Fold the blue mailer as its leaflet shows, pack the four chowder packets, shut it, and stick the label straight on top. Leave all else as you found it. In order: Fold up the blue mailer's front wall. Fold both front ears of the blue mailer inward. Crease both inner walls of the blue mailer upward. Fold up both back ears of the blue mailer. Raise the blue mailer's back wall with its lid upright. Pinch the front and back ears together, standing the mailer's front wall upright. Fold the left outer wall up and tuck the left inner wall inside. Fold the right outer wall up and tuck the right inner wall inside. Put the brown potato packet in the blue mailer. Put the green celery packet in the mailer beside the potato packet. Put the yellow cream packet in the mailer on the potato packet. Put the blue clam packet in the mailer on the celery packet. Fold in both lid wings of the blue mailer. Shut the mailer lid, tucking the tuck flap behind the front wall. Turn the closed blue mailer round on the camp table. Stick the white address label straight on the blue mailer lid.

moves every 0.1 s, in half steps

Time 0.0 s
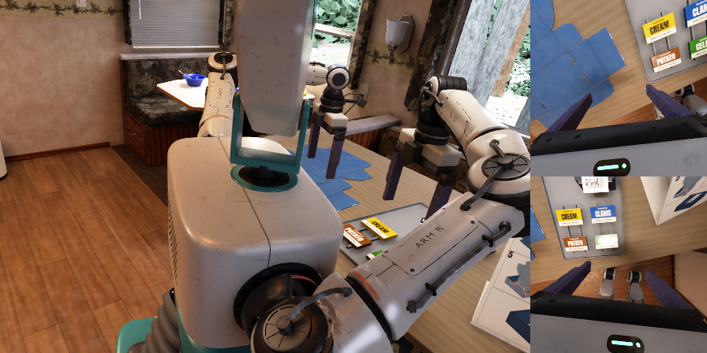C527 R587605424500600500528500404128e579550351 L554620508500600500529500404128e479557507

hold
R505498494500502496500
R512494483501506488500
R519490470502510478500
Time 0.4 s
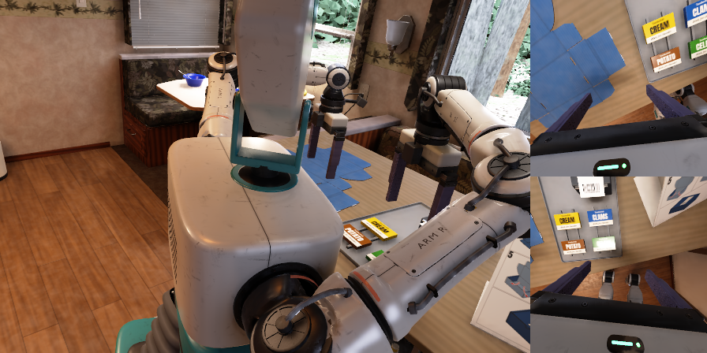C527 R589604422506600501525499403128e579549349 L554620508500600500529500404128e479557507

R527488461503512470500
R529486455504514466500
R531484453504514466500
R532482451504514466500
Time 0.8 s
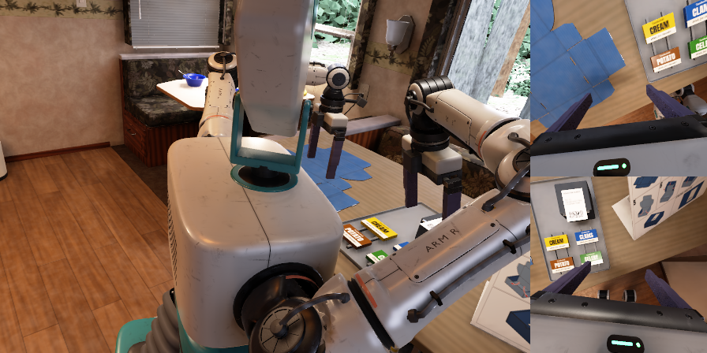C527 R595601412532595502515497401128e578541337 L554620508500600500529500404128e479557507

R532482451504514466500
R529480453504514464500
R530480451502516464500
R530480451504516466500e475470471
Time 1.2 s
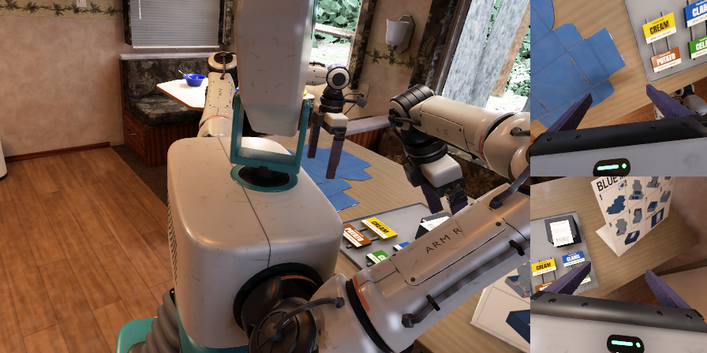C527 R602597401556583499502498400128e575535328 L554620508500600500529500404128e479557507

R529482453504514468500e477472475
R522484462503512474500
R515488474502508482500
R510494485499504488500
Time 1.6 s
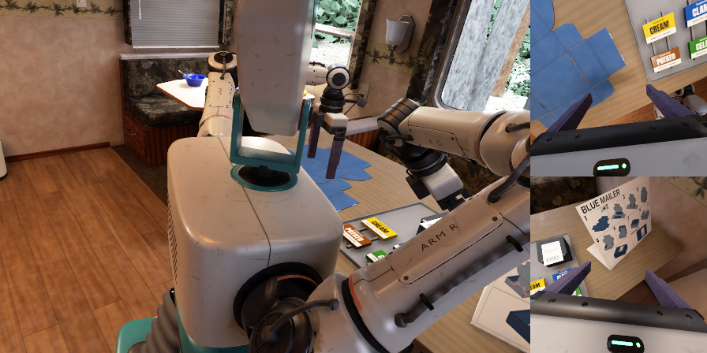C527 R606594394570571497495501400128e571530324 L554620508500600500529500404128e479557507

hold
R500500498
hold
hold
R500494500 L500494500
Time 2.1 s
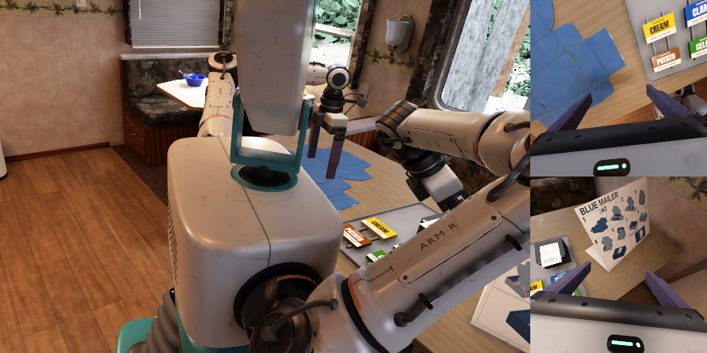C527 R607594393571571496494500400128e570530324 L554620508500600500529500404128e479557507

R500480500e498480500 L500480500e500482500
R500464500e498462502 L500464500e500464500
R500454500e500456500 L500454500e500456500
R500456500e500458500 L500456500e500456500
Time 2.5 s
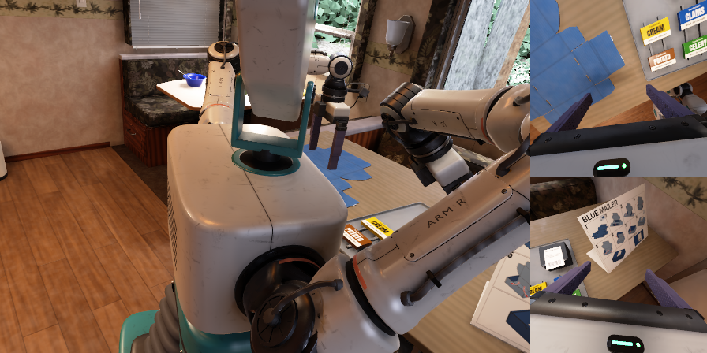C527 R607585393571570496494500400128e570523323 L554611508500600500529500404128e479551507

R500462500e500460500 L500460500e500458500
R500474500e502468502 L500474500e500468502
L500490500
hold
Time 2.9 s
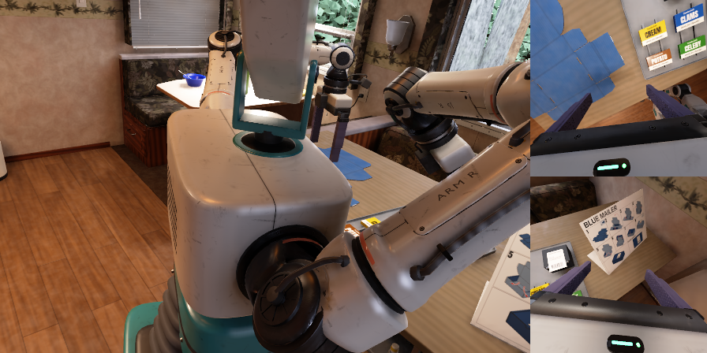C527 R607581393571571496494500400128e570516324 L554607508500600500528500404128e479544507

R500500500
hold
hold
hold
B500500504
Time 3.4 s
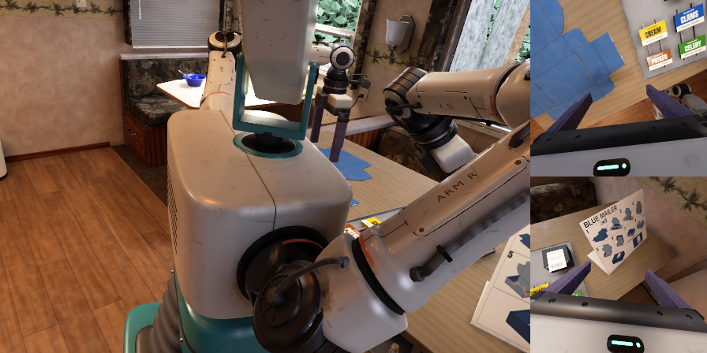C527 R607581393571571496494500400128e570517324 L554607508500600500529500404128e479544507

B500500510
B500500516
B500500522
R500500502 L498500500 B500500528
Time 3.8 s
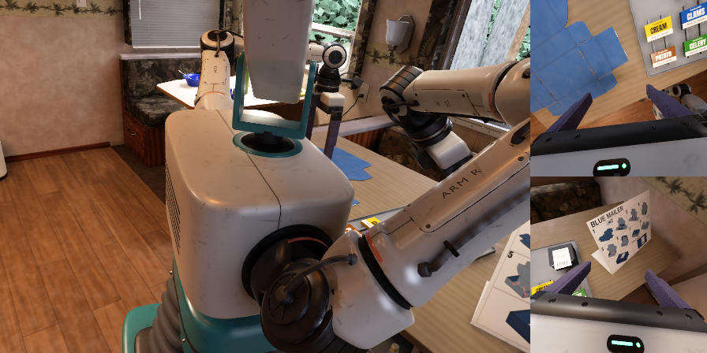C527 R606581399571571499499500400128e572517327 L548607511500600500533500406128e473544506

B500500534
B500500539
B500500544
B500500549
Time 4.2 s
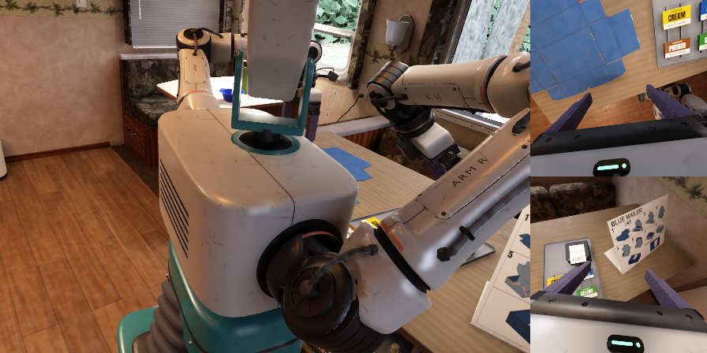C527 R602581412570571507511500401128e577517338 L531607517500600500544500410128e457544503

R500500502 L498500502 B500500554
B500500559
B500500563
B500500567
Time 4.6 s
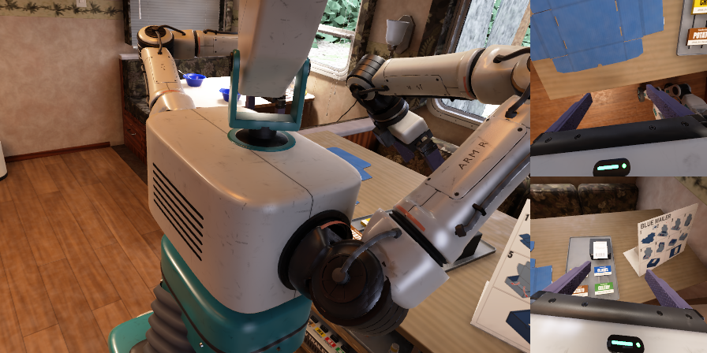C527 R593581432568571520528500404128e582517354 L505607522500600500559500419128e434545495

B500500571
B500500574
B500500576
R498498500 B500500578
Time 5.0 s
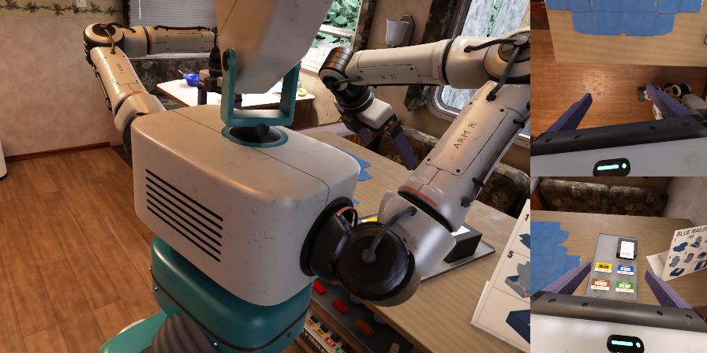C527 R577581454562571535549500413128e584517376 L471607522501600500576500435128e408545480

B500500581
B500500582
R500500500 L498500500 B500500583
B500500584
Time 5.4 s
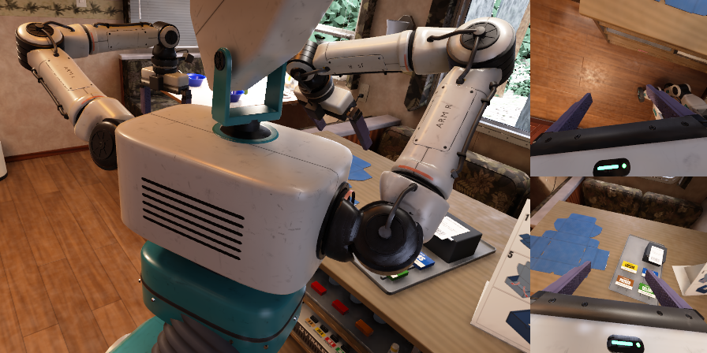C527 R554580474551571549569500428128e581517399 L434607513501600500590500456128e384545456

B500500584
B500500583
B500500583
B500500582
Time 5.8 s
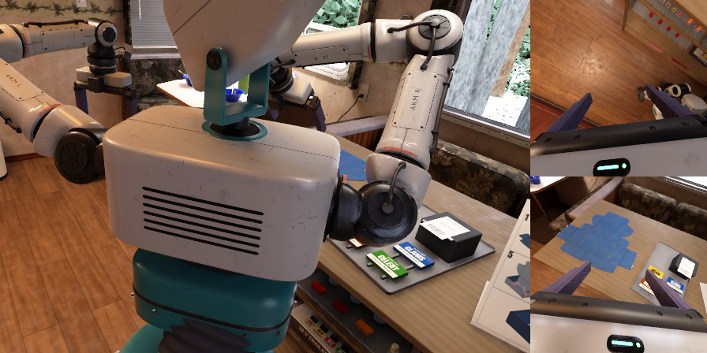C527 R527581487537571560585500448128e571517422 L401607494500600500598500480128e367545426

B500500580
B500500578
B500500576
B500500573
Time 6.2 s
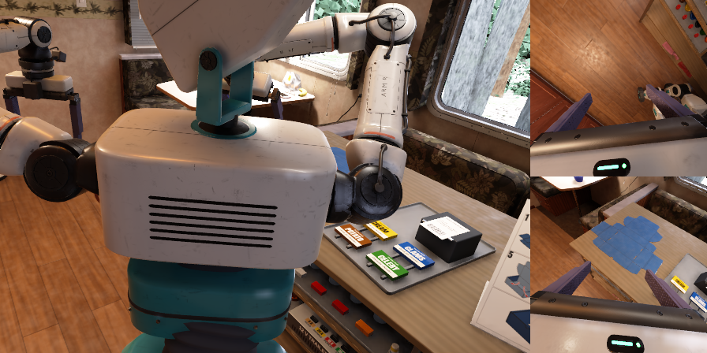C527 R498581493521571568595500470128e557517440 L374607469500600500600500504128e358545395

B500500569
L502500500 B500500566
B500500562
B500500558
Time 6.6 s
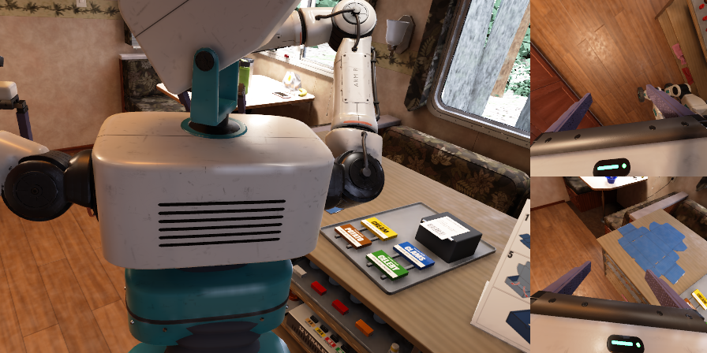C527 R474580492507571571600500490128e542517453 L357607443500600501597500525128e356545368

B500500553
B500500548
R502500500 B500500543
L500500502 B500500538
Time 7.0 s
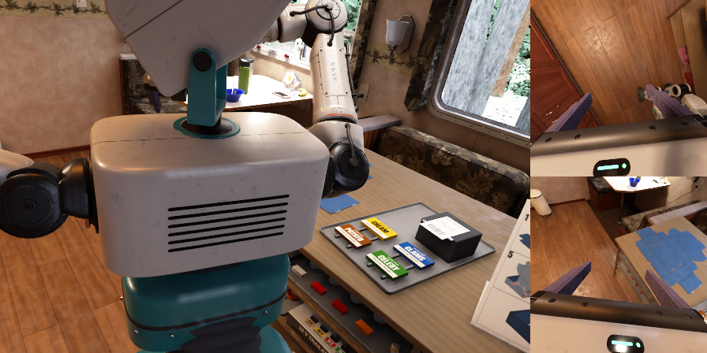C527 R456581488496571571600500506128e530517460 L348607423500600501592500539128e358545348

B500500532
B500500526
B500500520
B500500514
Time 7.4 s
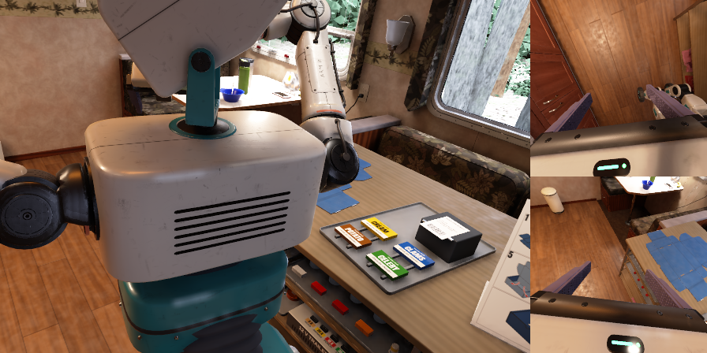C527 R447580485490571570599500514128e522517463 L345607411500600500588500547128e361544337

R502500502 L502500502 B500500509
B501500503
B505500500
B512500500
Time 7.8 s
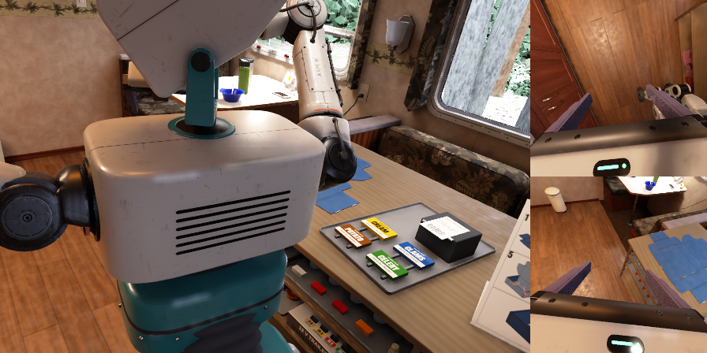C527 R445580485489570570599500516128e521517464 L344607409500600500588500548128e361544336

B520500500
B528500500
R500502502 B535500500
B542500500
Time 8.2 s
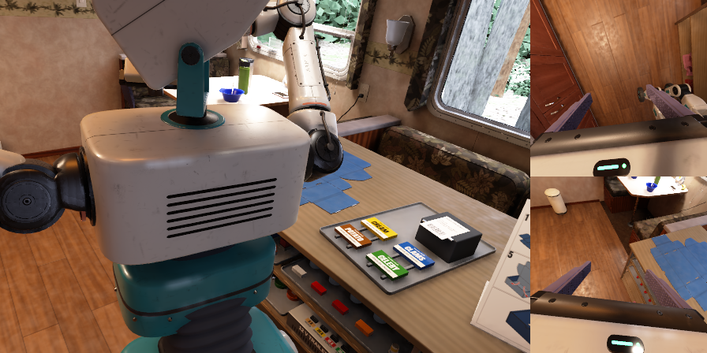C527 R440580495489570570599500516128e515517474 L339607420500600500588500548128e356544347

B548500500
B553500500
B558500500
B562500500
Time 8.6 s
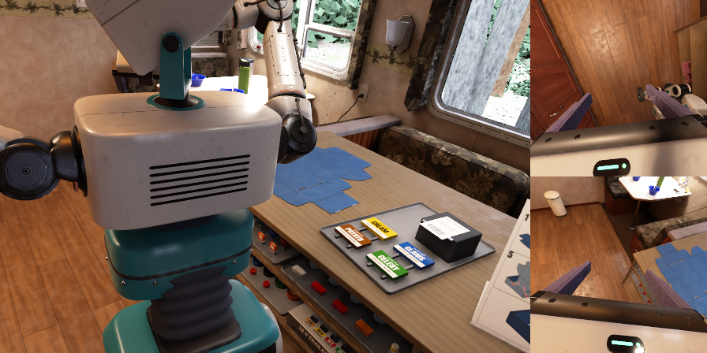C527 R428580515489570570599500516128e504517495 L328607440500600500588500548128e345544367

B565500500
B567500500
B569500499
B570500499
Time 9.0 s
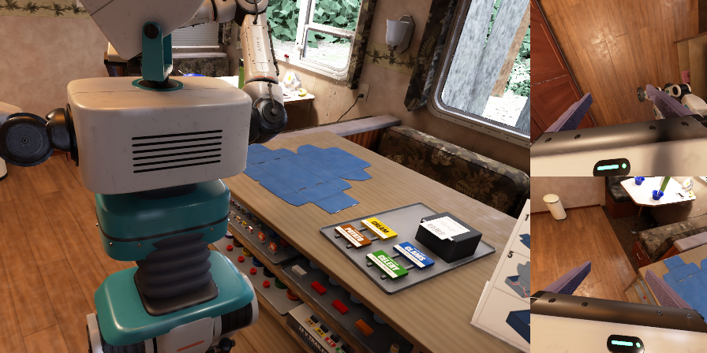C527 R414580542489571570599500515128e490517521 L313607466500600500588500548128e330544393

B570500500
B569500500
B567500500
B565500500
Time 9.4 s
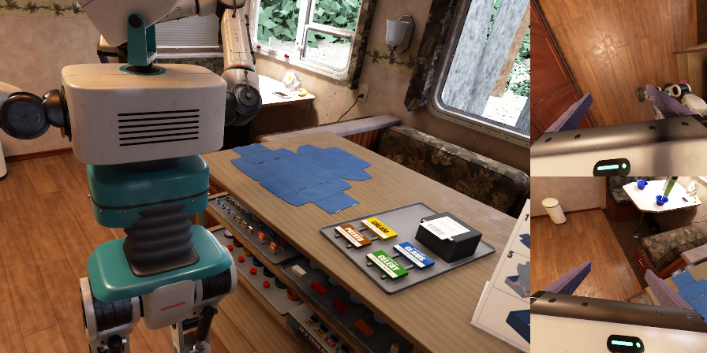C527 R400581569489571570599500515128e475517548 L299607493500600500588500548128e316544420

B561500500
B557500500
B552500500
B546500500
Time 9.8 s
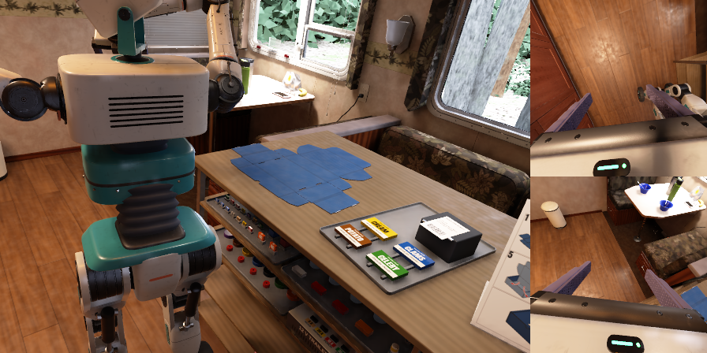C527 R387581591489571570599500515128e463517570 L286607516500600500588500548128e303544443

B540500500
B534500500
B527500500
B519500500
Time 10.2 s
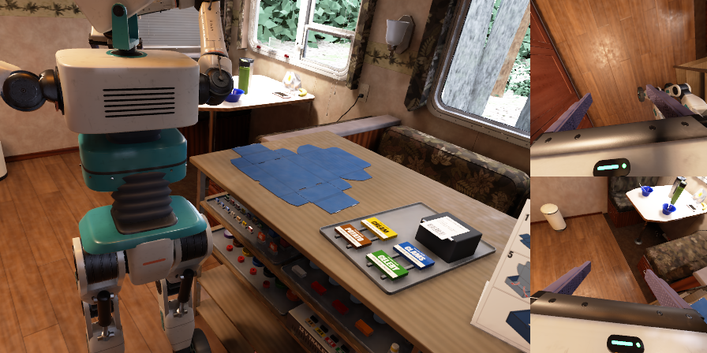C527 R380581605489571570599500515128e456517584 L279607530500600500588500548128e296544456

B511500500
B504500499
B500500496
B499500490
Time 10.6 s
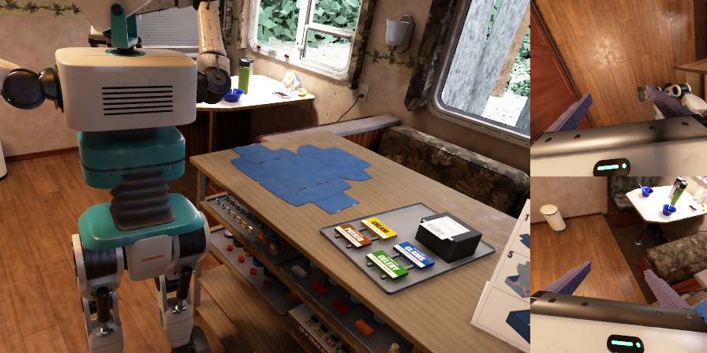C527 R379581608490571570599500515128e455517586 L278607533500600500588500548128e294544459

B500500483
B501500476
L500500502 B501500470
B500500464
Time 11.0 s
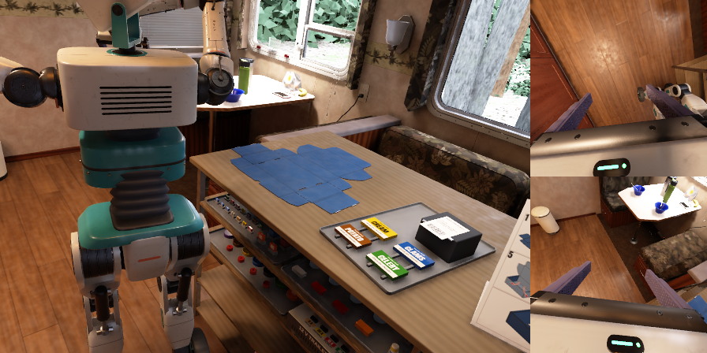C527 R387581610494571571600500508128e461517584 L280607543500600500591500541128e292544468

R502500500 B500500458
R502500500500502500500 L502500502 B500500453
B500500447
B500500442
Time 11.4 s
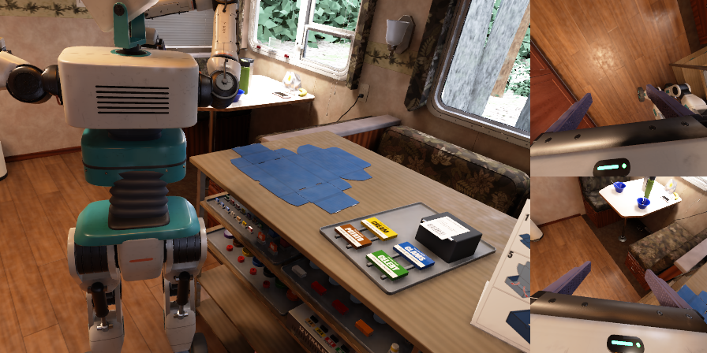C527 R404581614505571571600500493128e473517577 L289607563500600500596500528128e290544488

R502500500 B500500437
B500500433
B500500430
B500500426
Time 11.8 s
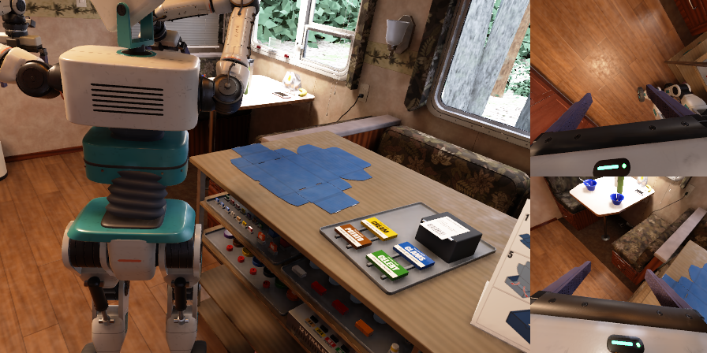C527 R428581616519571568596500473128e488517565 L305607589500600500600500508128e291544515

B500500423
L502498500 B500500421
B500500419
B500500418
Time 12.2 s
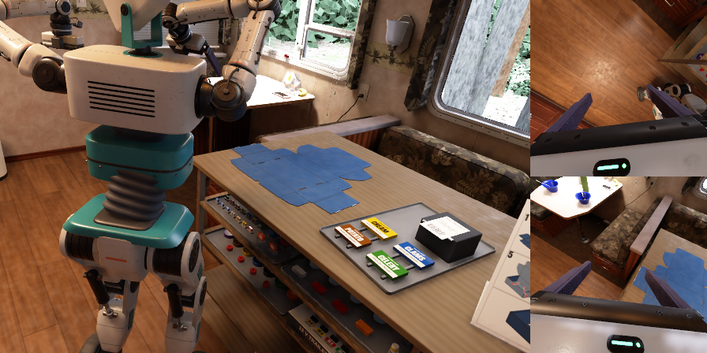C527 R457581611535571561587500450128e503517547 L331607614500600500599500483128e299543546

B500500417
B500500417
B500500417
B500500418
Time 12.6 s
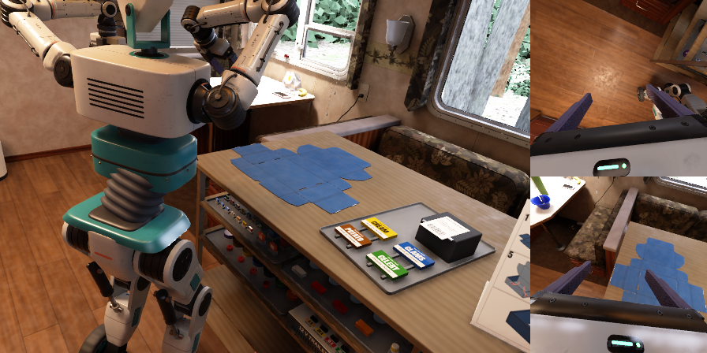C527 R485581598550571551571500430128e513517525 L364607634500600500591500459128e316543576

B500500419
B500500422
B500500424
B500500427
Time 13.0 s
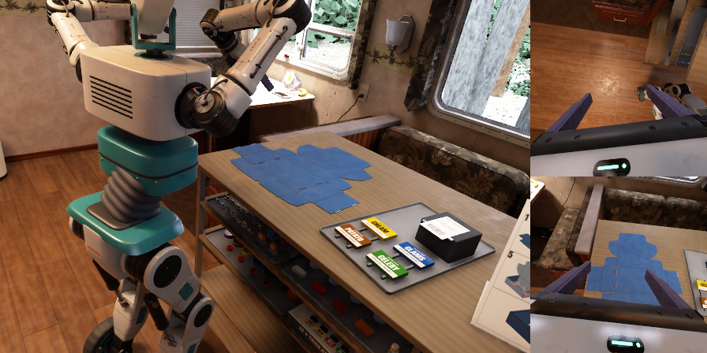C527 R507581580560571537552500415128e517517502 L399607644500600500578500438128e338543599

B500500430
B500500434
B500500439
B500500443
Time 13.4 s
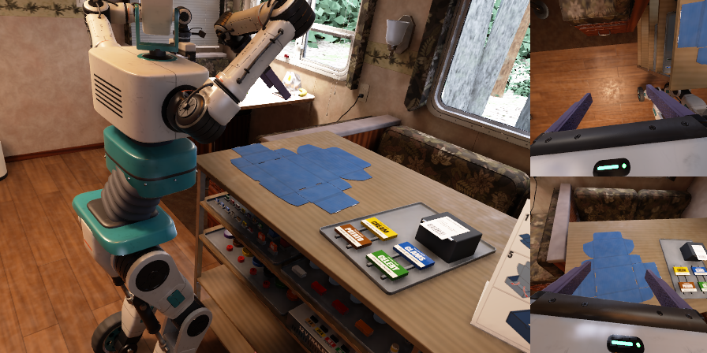C527 R523581561567571524534500406128e516517483 L429607645500600500564500423128e361543615

L498500502 B500500448
B500500454
B500500460
B500500466
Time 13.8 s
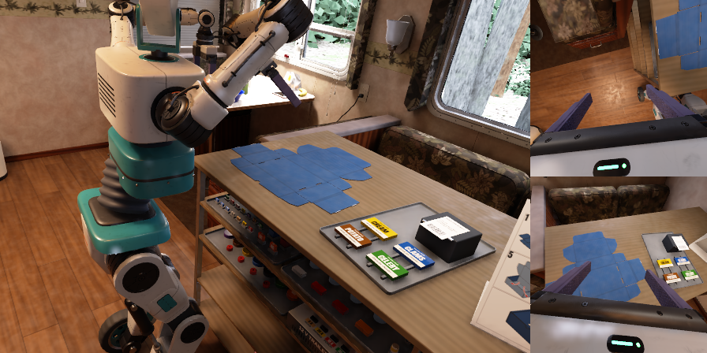C527 R531581546569571514520500402128e513517469 L451607643500600500552500415128e379544622

B500500472
R498500502 B500500478
L498500500 B500500484
B500500491
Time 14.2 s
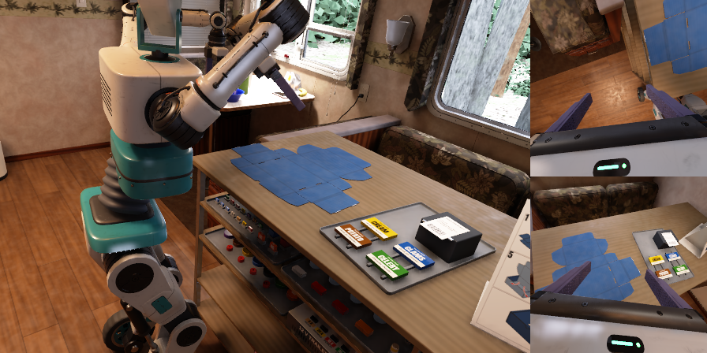C527 R534581538570571509513500401128e511517463 L461607641500600500546500411128e387544625

hold
hold
hold
R500502500
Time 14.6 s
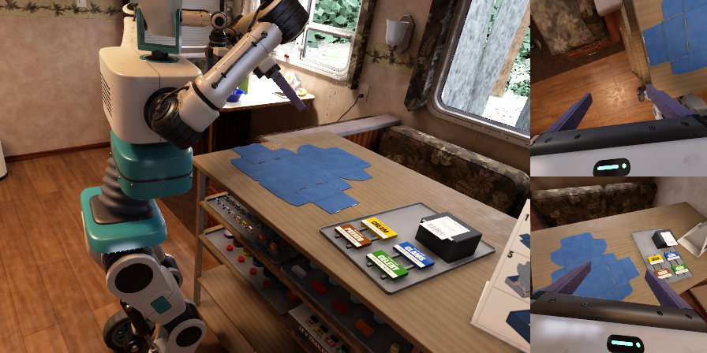C527 R534581537570571508512500401128e511517463 L461607640500600500546500411128e388544625

R496508502500500504500
R491518505501498508500e502502500
R487528509502498514500e502502498
R481536510504498519500e506504501
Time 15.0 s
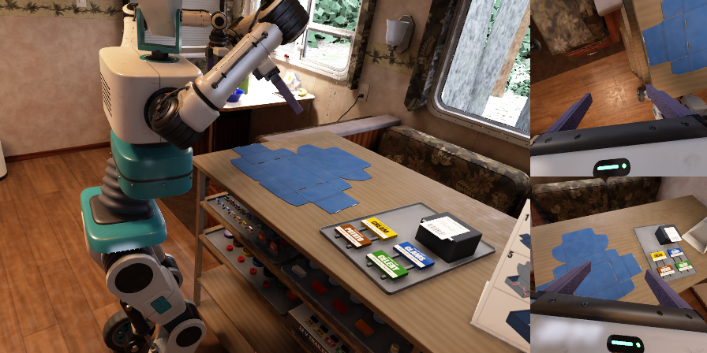C527 R532584538566575509513501401128e511517463 L461607640500600500546500411128e388544625

R472546513503498525500e508508501
R466552516505498529500e508508501
R460556520508500533500e510510501
R451558523510502539500e512510499
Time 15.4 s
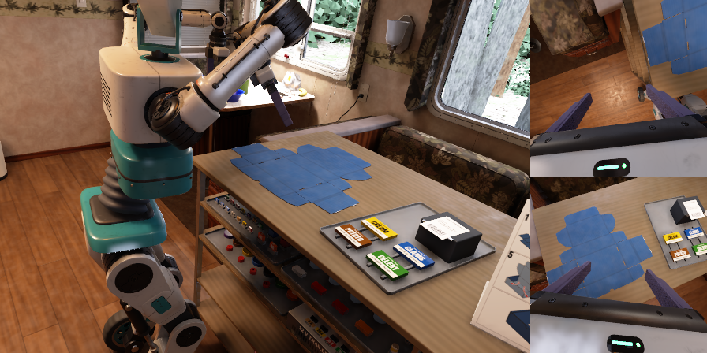C527 R525595542549586513512508401128e513519463 L461607640500600500546500411128e388544625

R443558528511502544500e514512500
R438554533515504546500e514514500
R433548539519508548500e516516498
R430540546522512551500e516518498
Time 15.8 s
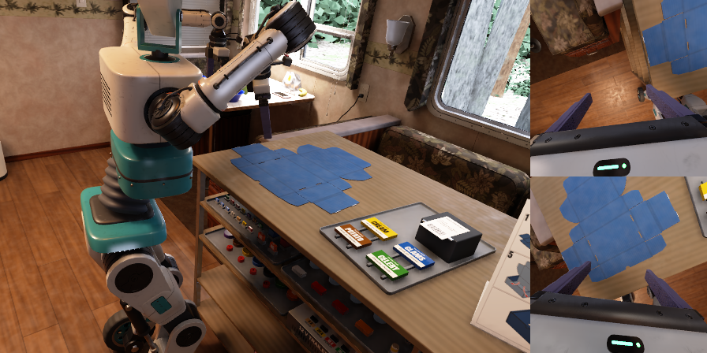C527 R511607549518596522503522403128e516522464 L461607640500600500546500411128e388544625

R433528555526516553500e516518500
R441514562528522555500e518520498
R452502569530528556500e520522500
R471492577534534554500e520524500
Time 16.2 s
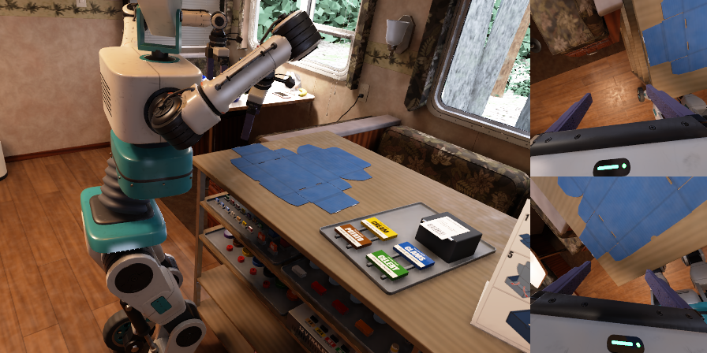C527 R498611563484589542475538411128e519526464 L461607640500600500546500411128e388544625

R495482584537542550500e520526500
R520472589536550552500e520528500
R540462591536558556500e520530504
R556456589531564560500e521534508
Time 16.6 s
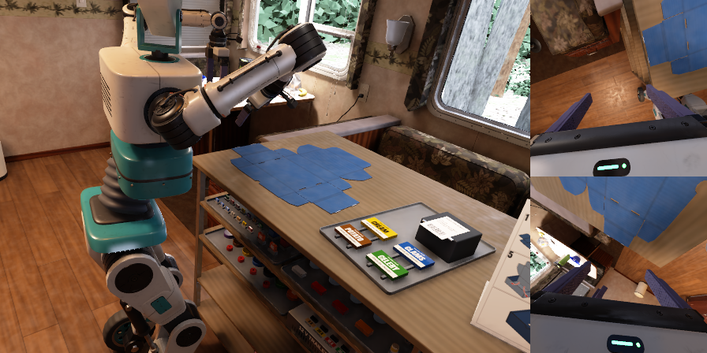C527 R502605582475565572430539441128e524531465 L461607640500600500546500411128e388544625

R569458580527568563500e521538510
R577464563523570563500
R572472536517568564500
R557478508511564566500e511514489
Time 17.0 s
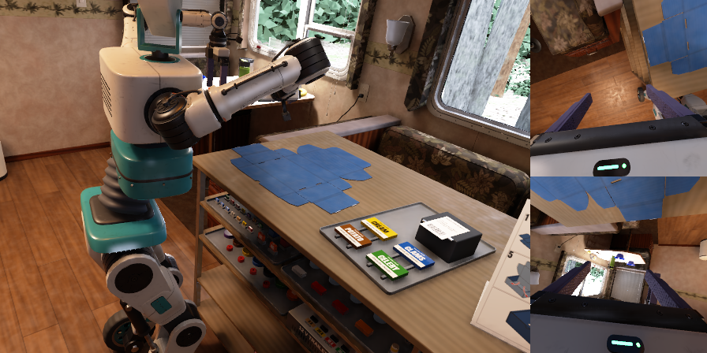C527 R518598596493542590400502491128e527538466 L461607640500600500546500411128e388544625

R550492488505562563500e508506483
R551508476501562563500e506504485
R568518469501568564500e505506489
R605522466502584569500e504506498
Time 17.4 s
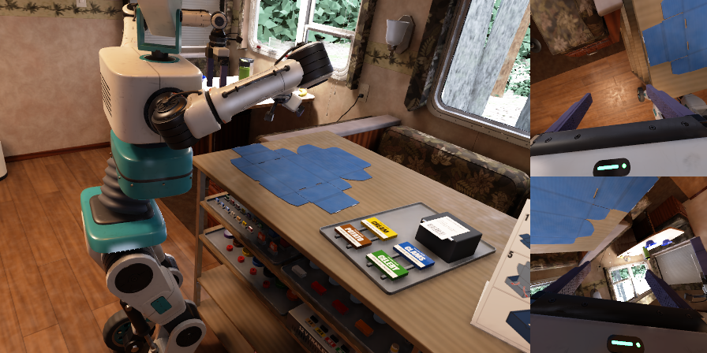C527 R530598591517542589419455537128e529539463 L461607640500600500546500411128e388544625

R641522462506602573500e501506512
R653524449512612574500e498506522
R635532429516614570500e497506524
R607536411517614564500e497506524
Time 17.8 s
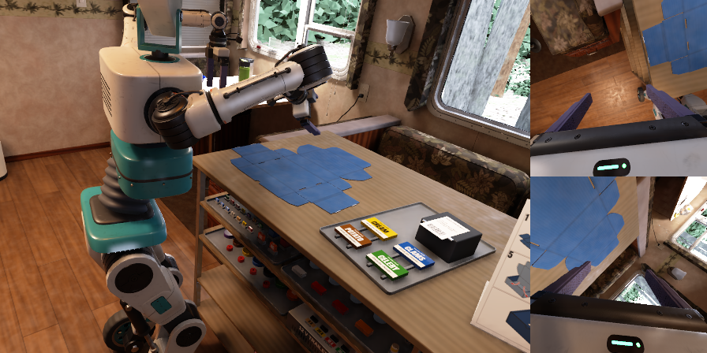C527 R561604579554557562502425566128e529541466 L461607640500600500546500411128e388544625

R573540406515610560500e497508524
R539542418518602556500e499514524
R510536445524592553500e503526523
R491530473527580547500e508536521
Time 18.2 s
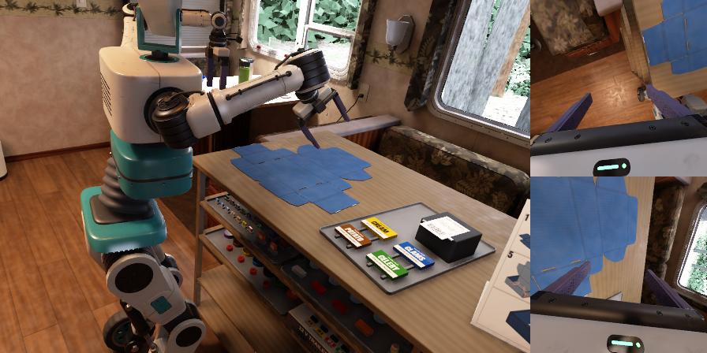C527 R571613562558577527573436523128e529545471 L461607640500600500546500411128e388544625

R481528488527572543500e512546517
R479528492526566541500e513548513
R477528489522562539500e511546511
R477526489516558536500e507542509
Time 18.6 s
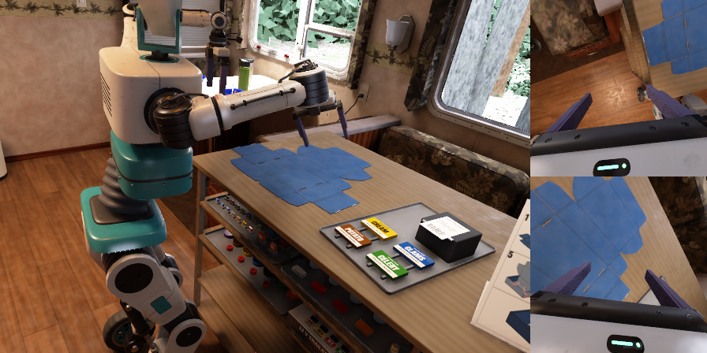C527 R566619559542589516588464470128e532555474 L461607640500600500546500411128e388544625

R475524489512552534500e507542511
R475524487511548531500e508538505
R479522488507542529500e504530502
R481518488503536525500e502524504
